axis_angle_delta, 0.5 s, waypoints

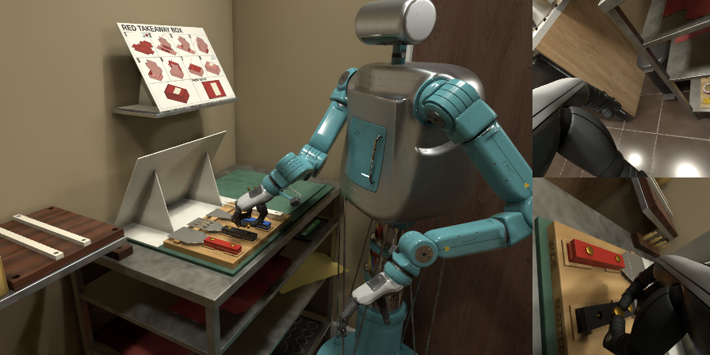R 480 -4 928, 6 -27 -96, 99 -7 8, 2, tips 18 34 106, 19 57 108, 7 44 65. L 270 330 804, 0 0 -100, -100 0 0, 96, tips 15 12 123, 21 -106 124, 4 -106 125. Base. Camera 699 999 1432, -25 -91 -32, -96 26 0

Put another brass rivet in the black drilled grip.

right position: 0.0 0.5 -0.4; rotation: 0.89 0.03 0.45 0.6; gripper: 0.0; thumb: 0.0 0.2 -0.1; index: 0.1 -0.4 -0.2; middle: 0.0 0.0 0.1
left position: -0.1 0.0 0.0; rotation: 0.00 -1.00 0.04 0.1
base: 0.1 0.1 0.0
